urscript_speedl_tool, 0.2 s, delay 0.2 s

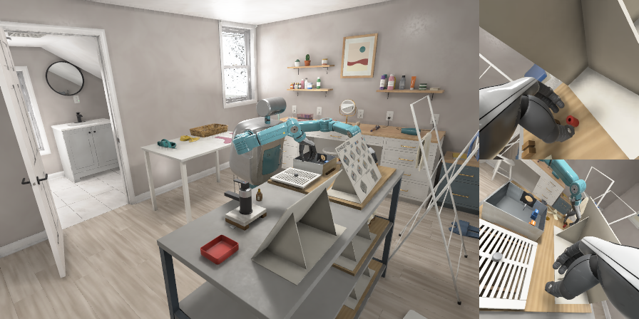R 351 472 1390, 0 100 0, 92 0 39, 27, tips 15 26 125, 21 68 126, 5 68 126. L 786 594 1592, -1 100 -1, -75 0 67, 38, tips 15 -20 124, 21 -73 125, 4 -73 125. Base. Camera 665, -1 32 95, 100 4 0

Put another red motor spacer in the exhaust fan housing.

speedl(in_tool([0.000, 0.000, 0.000, 0.00, 0.00, 0.00]), a=5) # right
rq_move(182) # right
set_thumb([0.000, 0.000, 0.000]) # right
set_index([0.000, 0.000, 0.000]) # right
set_middle([0.000, 0.000, 0.000]) # right
speedl(in_tool([0.000, 0.000, 0.052, 0.00, -0.02, 0.00]), a=5) # left
rq_move(178) # left
set_thumb([0.000, -0.010, 0.000]) # left
set_index([0.000, 0.012, 0.000]) # left
set_middle([0.000, 0.010, 0.000]) # left
set_base([0.000, 0.000, 0.00])
